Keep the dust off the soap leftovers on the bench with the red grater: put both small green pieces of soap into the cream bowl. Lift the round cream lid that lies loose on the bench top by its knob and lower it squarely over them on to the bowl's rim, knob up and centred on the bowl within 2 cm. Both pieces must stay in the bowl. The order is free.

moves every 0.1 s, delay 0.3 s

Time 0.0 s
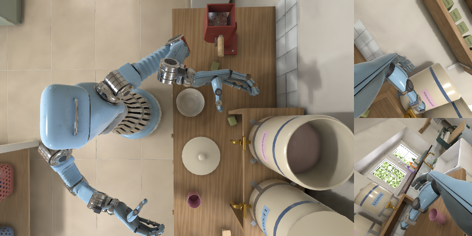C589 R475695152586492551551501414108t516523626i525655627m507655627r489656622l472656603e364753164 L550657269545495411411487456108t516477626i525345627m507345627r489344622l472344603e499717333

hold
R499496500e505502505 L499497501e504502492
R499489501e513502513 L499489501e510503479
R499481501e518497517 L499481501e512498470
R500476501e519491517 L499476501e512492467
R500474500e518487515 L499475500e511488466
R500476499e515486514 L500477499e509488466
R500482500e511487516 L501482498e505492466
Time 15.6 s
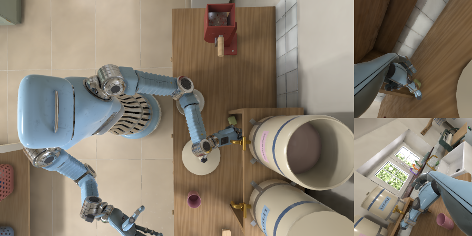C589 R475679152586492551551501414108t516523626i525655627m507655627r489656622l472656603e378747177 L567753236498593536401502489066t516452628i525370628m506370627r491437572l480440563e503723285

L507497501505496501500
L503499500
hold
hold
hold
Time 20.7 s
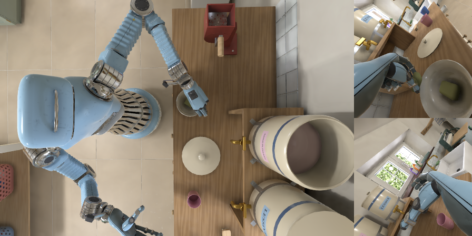C589 R475679153586492551551501414108t516523626i525655627m507655627r489656622l472656603e377747177 L527742271527595514455499589036t516436627i525383627m506385627r490436558l478438551e462698363

L492502502e493504501
Lt501489499i499510499m500509498
L500500500500500501500t500492499i500508499m500507498
hold
hold
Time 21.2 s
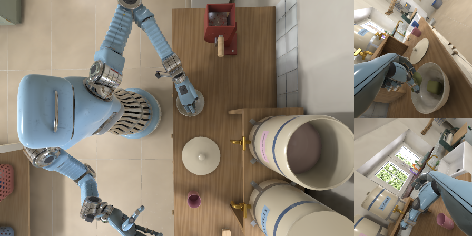C589 R475679153586492551551501414108t516523626i525655627m507655627r489656622l472656603e377747177 L515743275528595510469500595036t516436627i525383627m506385627r490436558l478438551e450694368

L498510500
L497519500
L498520500
L498517500t501490499i499509498m500508498
L499514500t501491499m500507498
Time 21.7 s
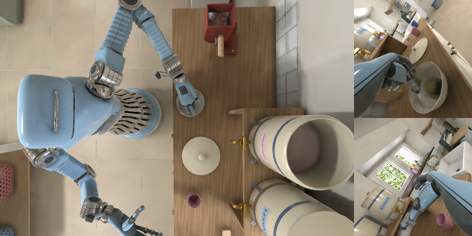C589 R475679153586492551551501414108t516523626i525655627m507655627r489656622l472656603e377747178 L515745275528596510469499595037t516437627i526383628m507384627r490436558l478438551e450694367

L499511500i499508499
L499506500t501492499
L499502500500501500500m500507499
hold
hold
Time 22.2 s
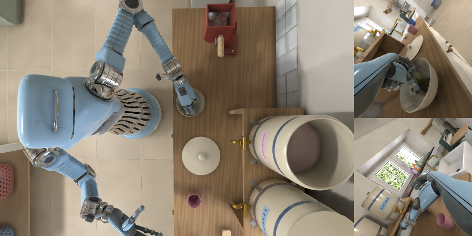C589 R475679153586492551551501414108t516523626i525655627m507655627r489656622l472656603e377747177 L514754275528596510469500595037t516437627i526383627m507384627r490436558l478438551e449699367

L500500500500499500500t500493499i499506499m500505499
L500500500500498500500t500498500i500502500m500502500
Lt500501500i500499500m500499500
Lt500503500i500497500m500497500
Lt500504501i500496500m500496500
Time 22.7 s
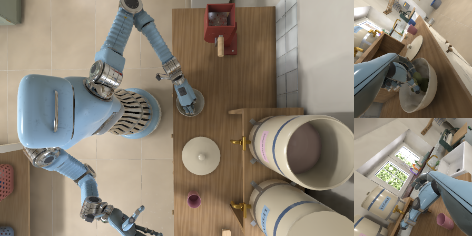C589 R475679153586492551551501414108t516523626i525655627m507655627r489656622l472656603e377747178 L514754275528596510469500595037t516438627i525383627m507384627r490436558l478438551e449699367

hold
Lt500502500i500499500m500497500r500501502l500500502
Lt500501500r500500502
Lr501501508l501501507
Lr501501506l501501504
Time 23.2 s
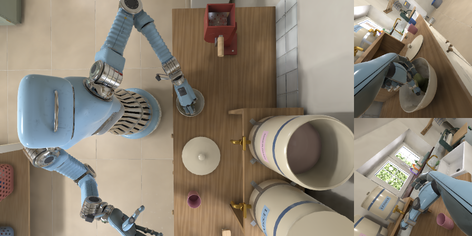C589 R475679153586492551551501414108t516523626i525655627m507655627r489656622l472656603e377747178 L514754275528596510468500595046t516442628i526379628m507380627r490436558l478438551e448700367

Rr500490503l500498502 Lt500501500l501501507
Rr499458502l502475514 Lr501502505l501500505
Ri501500500r500424481l506432511 Lr500501505l501500505
Rr502423454l509412477
Rr502452454l506434447 Lr499499502l501500501
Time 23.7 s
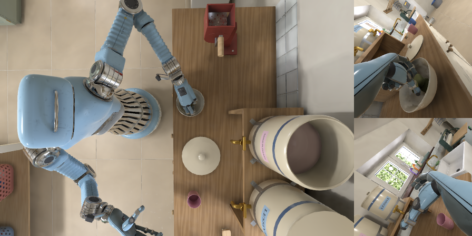C589 R475679153586492551551501414108t516523626i525655627m507655627r489650624l472654604e377747177 L514754275528596510468500595047t516443628i526379628m507379627r491437565l478439558e448700367

Rr502483468l502474455 Lr499499502l501500501
Rl500496479
Rr500499494l501501494 Lr500499501
Rl501501496
Rl501501496
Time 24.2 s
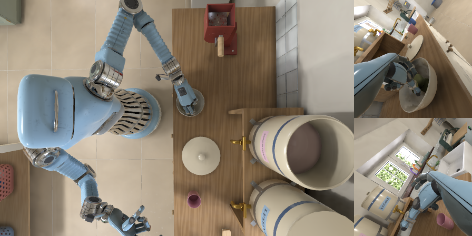C589 R475679153586492551551501414108t516523627i526655627m507655627r490564575l479561569e377747177 L514754275528596510468500595048t516443628i526379628m507379627r491438571l479439563e448700367

R504507503498499502500t500507501i500488500m500488500l501499497 L504493497498498503500
R512521509495498505500t500510502l501499498 L510481493496495508500
R519531514493497508500t500511500i500488500m500488500 L517468491495494512500
R524535517491495510500t500511500i500488500m500488500 L521458490494493515500
R527536518489494512500t500511500i500488500m500488500 L522452491494492516500
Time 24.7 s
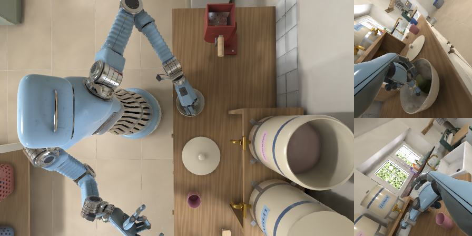C589 R477682154585495552552500415106t516526627i526648628m507649627r490564571l479561564e377747178 L515752274524597508466500594048t516443628i526379628m507379627r491437571l479439563e449700366

R527535517488494512500i500495500m500495500 L522452494493492516500
R528534518488494512500i500495500m500495500 L523454497492493515500
R528534518488494512500t500505498 L524457500491494515500
R528535519488493511500i500497500 L525461501490494515500
R528535519488493511500t500504500 L526465502489494514500
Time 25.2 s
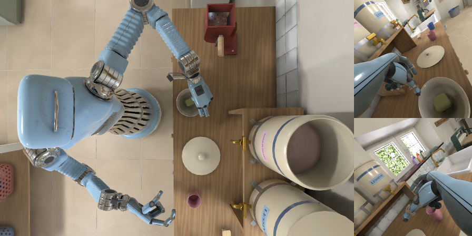C589 R490702164578522558561494421076t516541629i526633627m506633627r490563571l479561563e376747178 L525728269495600497453500588048t516443628i525379628m507379627r491437571l479439563e464691363

R529535519488493510500t500501500i500499500m500499500 L524469503489494513500
R529535519489493509500t500502500i500498500m500498500r500500498l501500498 L521475503490494511500
R527536520491492507500t500502500i499500500m501500500r500500501l501500500 L516483503491495510500
R525536521494492503500i500501500m500501500r500500501l501500500e512498501 L510491504493496508500
R523534521498494499500m500501500e509504508 L505497504495497505500
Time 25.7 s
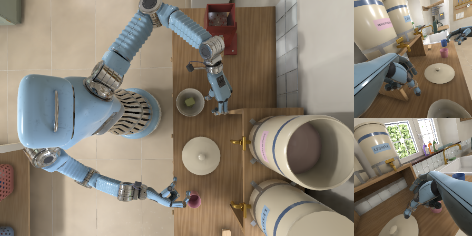C589 R506723175563550559572490431068t516546628i526630627m506630627r490563571l479561563e383745176 L538708270471593476443504582048t516443628i525379628m507379627r491437571l479439563e475688358

R519530520501497494500e507510517
R516525518501498494500e505510519 L500500500
R512520514499498497500e506506513
R508514509497499499500e505502507
R503506504e502501503
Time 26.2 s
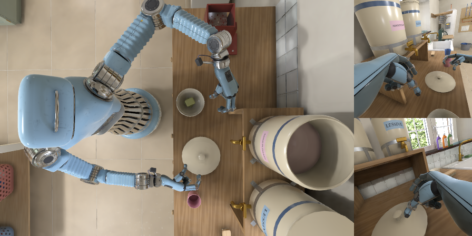C589 R518742186557554562579485441066t516548628i526630627m507630627r490563572l479560563e389746179 L541704271463586465439505579048t516443628i525379628m507379627r491437571l479439563e477689357

R500501501500500500500e501500501
Re500501500
Le499497501
hold
hold
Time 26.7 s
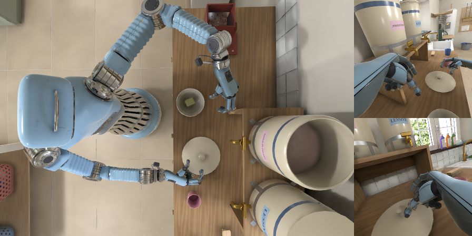C589 R521747190557554562580482442066t516548628i526630627m507630627r490563572l479560563e391747183 L541704270463586465439505579048t516443628i525379628m507379627r491437571l479439563e477689357

R506507507498500501500t500505500i500495500m500495500
R513513514497500503500
R516515516498500503500t500505500i500495500m500495500
R514514515498500502500t500501500i500499500m500499500
R511512513498500501500t500504500i500497500m500498500r500500499l501500498
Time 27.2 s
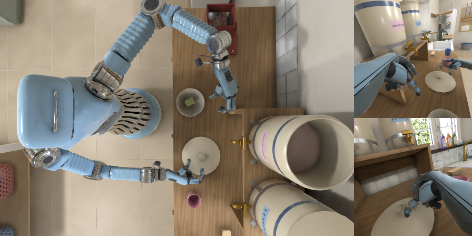C589 R522749192556556561580482443062t516550628i526628627m507628627r490563572l479560563e392747184 L541704270463586465439505579048t516443628i525379628m507379627r491437571l479439563e477688357

R510510511t500503500m500498500r500499500l501500500
R509509509499500501500t500503500r500500499l501500499
R506507507t499500500m501500500r500500501l501500501
R503504504m500499500
L499499500
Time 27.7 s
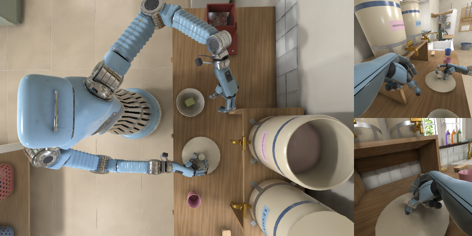C589 R529756199554560560581483444052t516555628i526623627m507624627r490563571l479560562e399748191 L541704271463586465438505579048t516443628i525379628m507379627r491437571l479439563e477688357

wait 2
Rt501500500
hold
Rt501511499i500488500m500488500
hold
Rt500511499i500488500m500488500
Rt499509501i500489500m500490500
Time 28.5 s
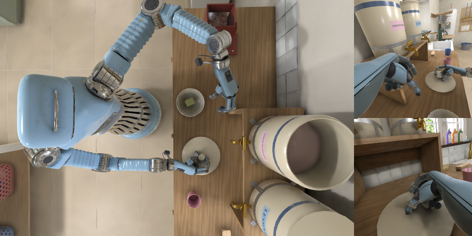C589 R531758201554560559581483444051t516555628i526622627m507622627r491563572l479560563e401748193 L541704271463586465439505579048t516443628i525379628m507379627r491437571l479439563e477688357

Rt499503502i500501500m500495500
Rt500505499i499499499m500499499r500500499
Rt501510497i499496499m500497498r500500497l501500497
Rt501512496i499493499m500496498r500499496l501500496
Rt501512497i499492499m500494498r500500496
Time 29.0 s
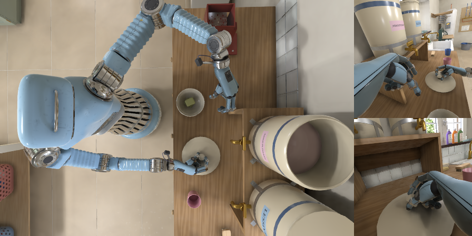C589 R531758201554560559581483444025t516567629i526610628m507608628r491563572l479560563e401748193 L541704271463586465439505579048t516443628i525379628m507379627r491437571l479439563e477688357

Rt501513497i498491498m500493498r500500496l501500496
R499492506500499500500t502514497i498490498m500491498r500500496
R498479518500497500500t502516497i498489498r499500496l501500497
R497467530500494500500t502515497m500490497r499500496l500500497
R495463536500491499500r499500496l500500497
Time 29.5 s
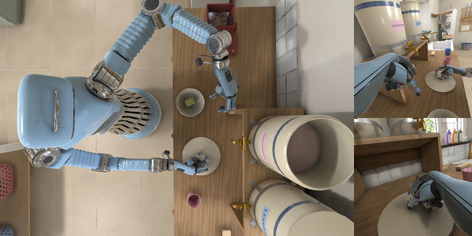C589 R531758201554560559581483444024t516569627i526611627m507609627r491563567l480560559e401748194 L541704271463586465439505579048t516443628i525379628m507379627r491437571l479439563e477688357

R494466539501488499500i498488498r500500496l500500497
R494470542501487498500l501501497e508492486
R493473544501488498500e509489483
R492479546501488498500m500489496r499502498l500501498e509490488
R491485548501488497500e507496499
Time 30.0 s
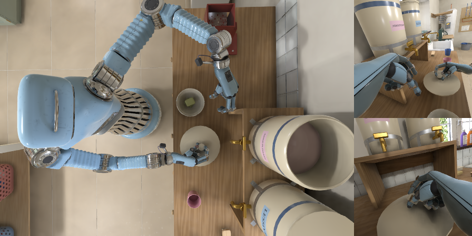C589 R528742219545559567588483456021t516573627i526611628m507610628r491562561l479561553e403747193 L541704271463586465439505579048t516443628i525379628m507379627r491437571l479439563e477688357

R490493550502489497500e504502509
R489497550502490497500t501509497i499491498m500492497r500502499e503504513
R488501550502490498500t501507498i499492499m500493498e502504513
R488502547502490498500t501506498m500494498
R489501542501490498500t501505498m500495498
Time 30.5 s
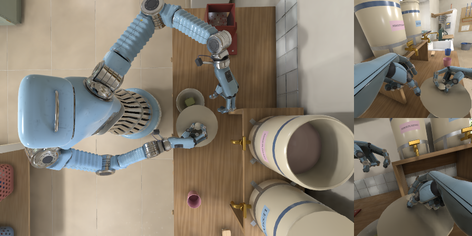C589 R522734246533556576595479475020t516573627i526611628m507609628r490563558l478562551e407745191 L541704271463586465439505579048t516443628i525379628m507379627r491437571l479439563e477688357

R491500536501491499500t501504498i499494498m500495498
R492499529501492500500i499495499
R494499519501494500500m500496499
Rt501505499m500497499
R499499500
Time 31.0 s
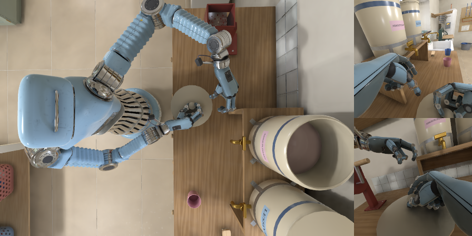C589 R516735270520554582597477491019t516572627i526608627m507607627r491565558l478562551e409746198 L541704271463586465439505579048t516443628i525379628m507379627r491437571l479439563e477688357

hold
hold
hold
R500505501499500499500
R500511502498500498500
R500512502498500498500
